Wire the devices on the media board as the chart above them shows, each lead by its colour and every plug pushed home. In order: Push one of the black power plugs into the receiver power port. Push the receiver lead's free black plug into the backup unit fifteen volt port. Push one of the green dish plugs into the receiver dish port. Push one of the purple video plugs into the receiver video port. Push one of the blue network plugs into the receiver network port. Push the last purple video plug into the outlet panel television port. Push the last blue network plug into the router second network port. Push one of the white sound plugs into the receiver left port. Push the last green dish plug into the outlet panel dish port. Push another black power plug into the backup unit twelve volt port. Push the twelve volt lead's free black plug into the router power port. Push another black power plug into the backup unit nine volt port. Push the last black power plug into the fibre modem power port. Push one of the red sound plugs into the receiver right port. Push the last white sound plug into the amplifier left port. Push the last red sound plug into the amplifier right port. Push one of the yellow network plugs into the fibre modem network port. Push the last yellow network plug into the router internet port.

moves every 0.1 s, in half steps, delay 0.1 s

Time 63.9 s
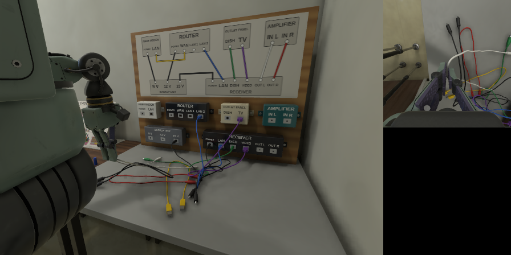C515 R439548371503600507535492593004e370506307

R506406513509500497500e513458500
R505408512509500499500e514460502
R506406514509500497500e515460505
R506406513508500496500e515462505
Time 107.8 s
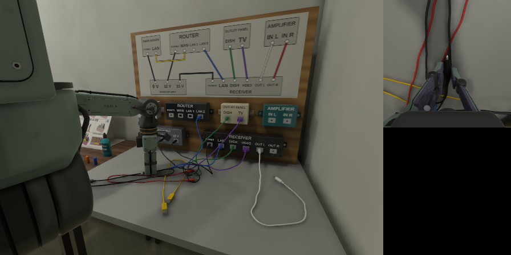C515 R457583406497600499465500594014e392509348

hold
hold
hold
hold
R500474500
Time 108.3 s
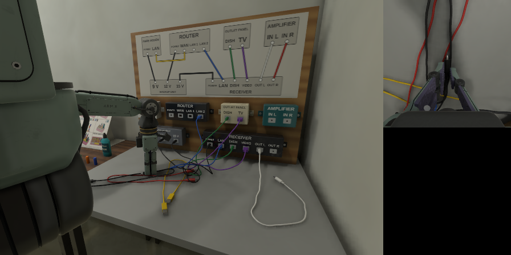C515 R457583406497600499465500594011e392509347

R499444502500506500490
R502420507500532500500
R504416514500558500500e512470502
R507424523499576502500e517474507
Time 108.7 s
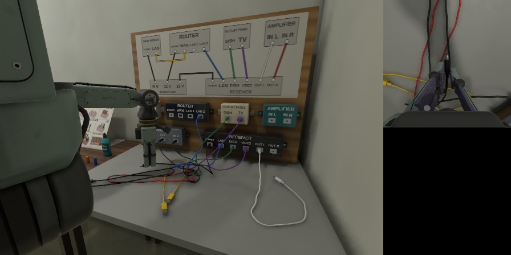C515 R457572407497600500474500597011e392506347

R510436528499584502500e520486515
R510444533500586500500e520494517
R510448535500586500500e522494518
R510448535499586502500e524494518
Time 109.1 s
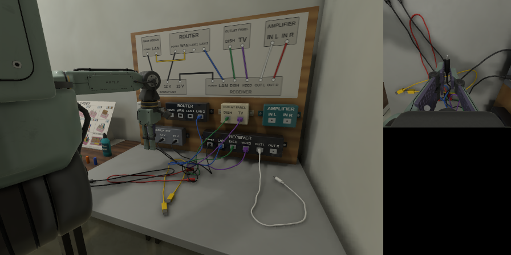C515 R459557413497600502534500594011e396502349

R512446535500586500500e527496521
R511446537500586500500e527494519
R511448537502586501500e529492520
R512448535502586501500e530490518
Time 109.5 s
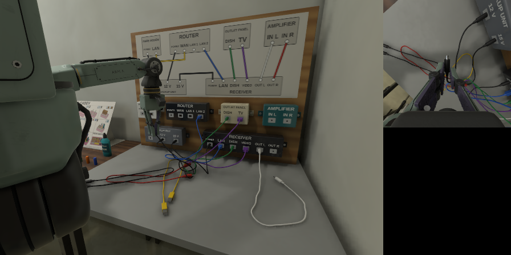C515 R461546421498600503584500554011e402501354

R511448537502586501500e537488522
R513450544502586501500e543490524
R517460552499582502500e555496531
R523486564499558502500e567498534
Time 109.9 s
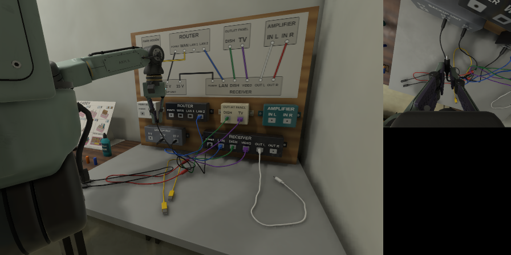C515 R464534429501600504600500494011e410499358

R529512572502530501500
R525514565
R518508548
R509502524502500501500
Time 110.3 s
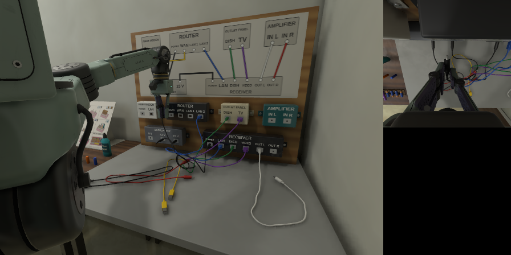C515 R469534443502600503594500465011e425499366

hold
R499500502502500501500
hold
hold
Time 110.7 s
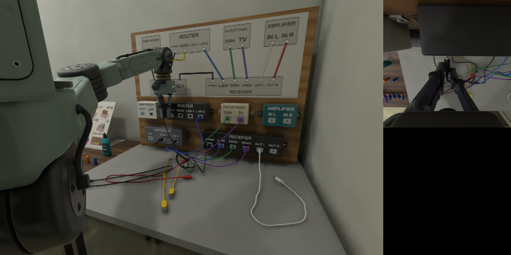C515 R470534446501600504594500465011e429500368

R499500502
R501500504
R503500509
R505502510
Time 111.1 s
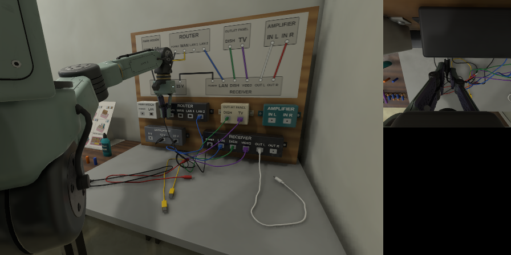C515 R470534447501600504594500465011e429500368

R505500510
R503500509
R503498511
hold
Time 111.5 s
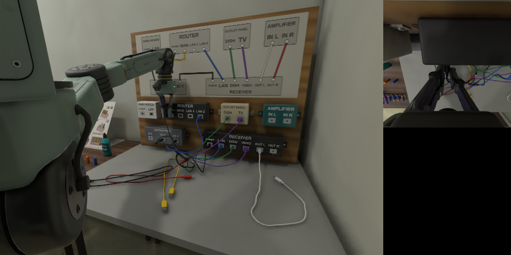C515 R471534449501600503594500465011e433500369

R502500507503500499500
R500500500500500500500
R499500502502500501500
hold
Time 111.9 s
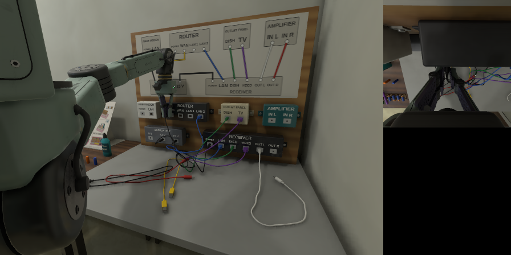C515 R471534449501600503594500465011e434500370

hold
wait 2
R497500497
R496500492
R494498487
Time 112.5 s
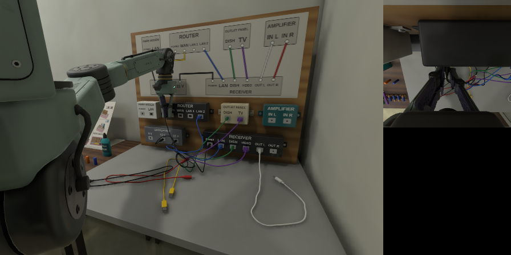C515 R471534449501600504594501465011e433500369

R494498487498500499500
hold
R501502498
hold
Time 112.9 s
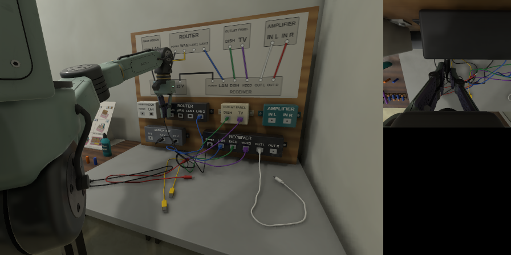C515 R470534448501600504594500465011e430500368

hold
hold
R501500503
R503502505500498500500
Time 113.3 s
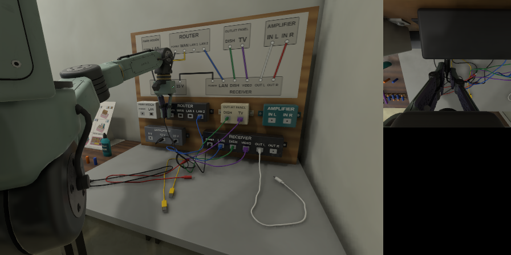C515 R470534447501600504594500465011e430500368

R503502505
R503502505
R501500504
hold
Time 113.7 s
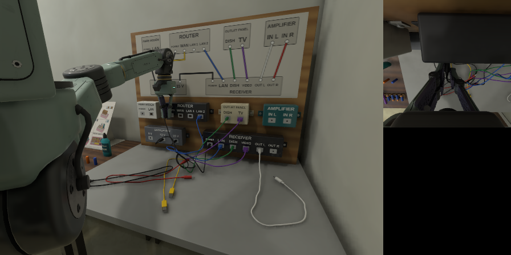C515 R471535448501600504594500466011e431501369

hold
hold
R501498503
hold
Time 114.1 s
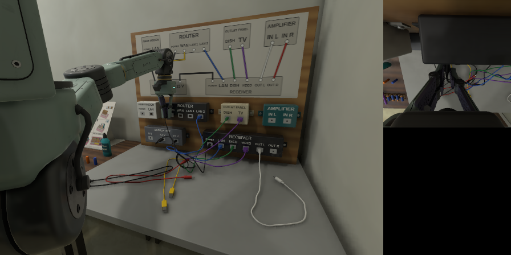C515 R471535449501600504594500466011e432501369

R501500503
R503500503
hold
hold
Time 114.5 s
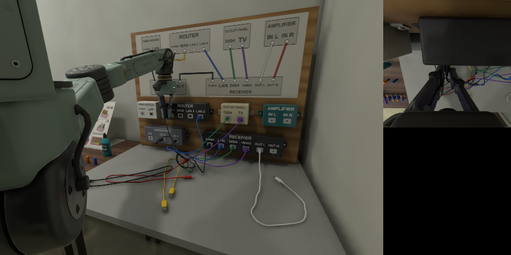C515 R471535449501600503594500466011e433500369

R501500503
R503500505
R503500503
hold
R503500503
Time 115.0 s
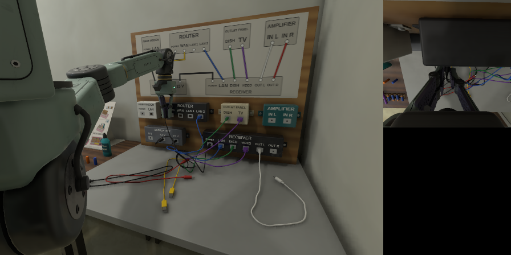C515 R471535449501600503594500466011e433500369

hold
R503500505
R504500508
hold
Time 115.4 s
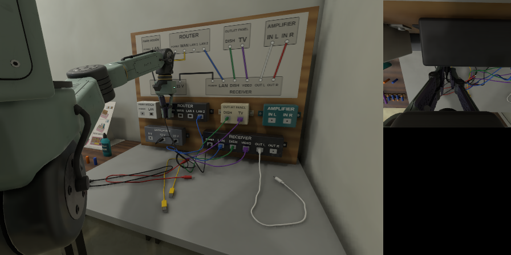C515 R471535449501600503594500466011e433500370

hold
hold
R504502508
R504502508500500500500
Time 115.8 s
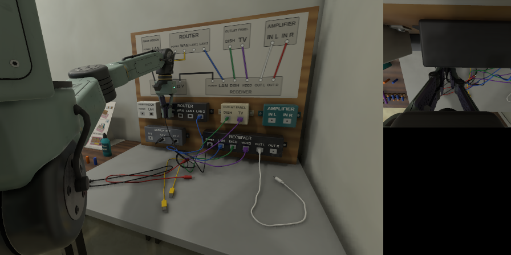C515 R471535450501600503594500466011e434500370

R506502508499500502500
R505502510
R505502510500502500500
R505502510
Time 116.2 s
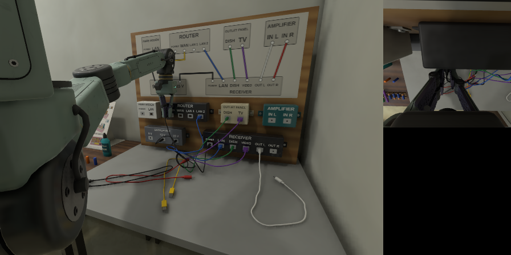C515 R471534450500600501594501466011e437500370

R506504513500500500500
R506504513500500500500
R506504513500500500500
R506504513500500500500
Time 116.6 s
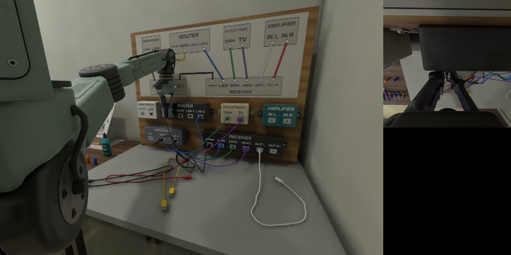C515 R471534450499600499594500465011e440500371

R506504513497500501500
hold
R506506513500500500500
R506506513498500499500
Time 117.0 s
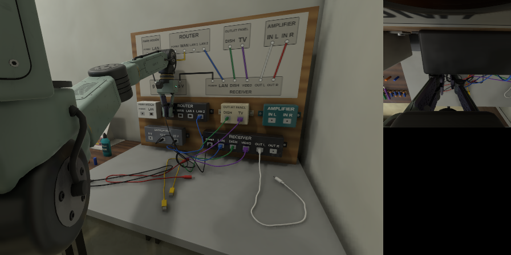C515 R472534451499600496594500466011e445500372

hold
R508504513500500500500
R508504515500502500500
R508504515500502500500
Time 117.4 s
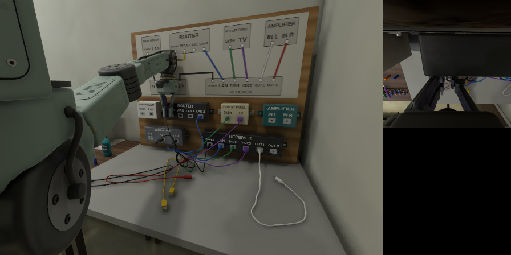C515 R472534451498600492594499466011e452500372

R508504513500500500500
hold
R509506511
hold
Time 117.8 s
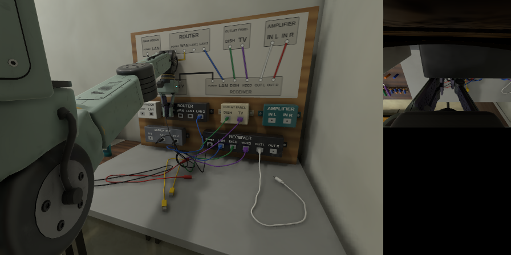C515 R472534451497599490594499466011e463500372

R499502502500500500500
hold
hold
R501502503
hold
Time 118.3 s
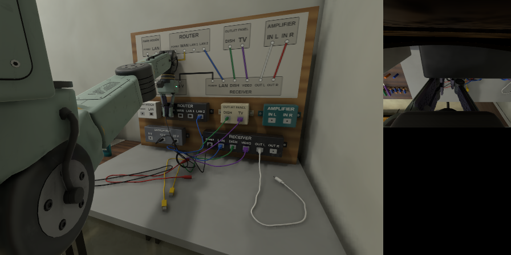C515 R472534451497599490594499466011e462500372

hold
hold
R500502500500500500510e483500501
Re482500503
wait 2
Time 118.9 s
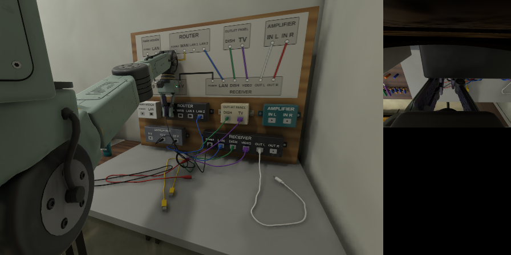C515 R472534451497599490594499466015e460500372

hold
hold
R494494494
R488476479
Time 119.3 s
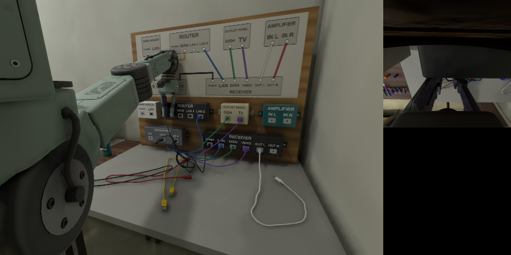C515 R472534451497599490594499466020e459500372

R479466462498496499500
R467476452501480498500
R455492445503462499500
R445504442503452499500e370494460
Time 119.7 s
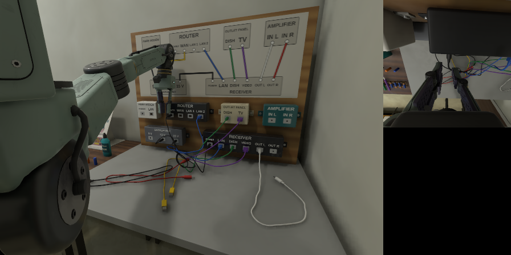C515 R468529445498600491596500472021e440498370

R434524437505436497500e364492445
R423544433507420498500e360506432
R413556430506410500500e367516423
R417552433506410502500e391514422
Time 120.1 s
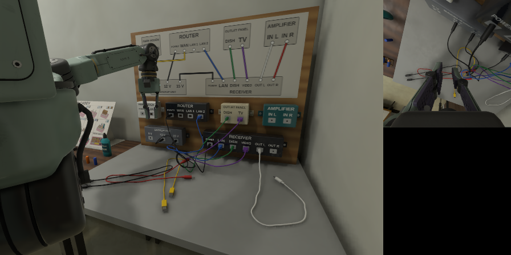C515 R454534431501600496598500519021e410498358

R415554430505408504500e403510416
R415554430505410504500e418508417
R415554430503412505500e430502416
R413554430502410507500e441498416
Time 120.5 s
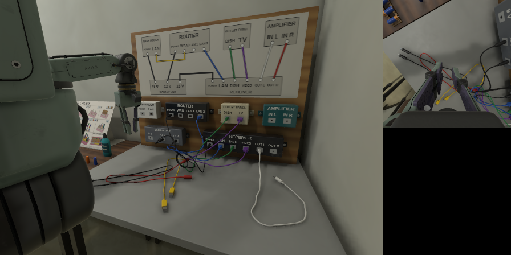C515 R436545416499600502565499576021e389500340

R415550432501412509500e452498421
R417554433499414508500e458512430
R420560434499416508500e462520435
R432564444498430506500e471522446
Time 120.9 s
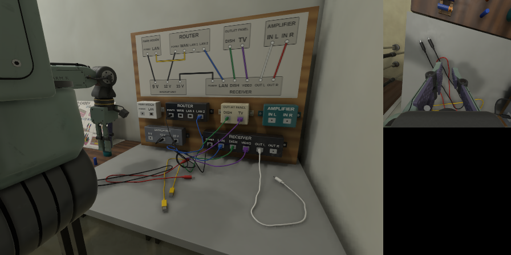C515 R418557400492600501504500600021e377501322

R456562467499458504500e483520469
R481554488499484502500
R497530497
hold
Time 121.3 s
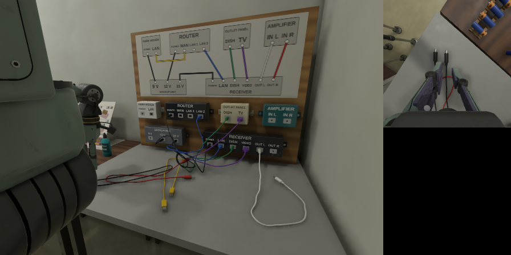C515 R408570392489599497470500595021e373506314

hold
hold
R496518499
R492538498497500501500
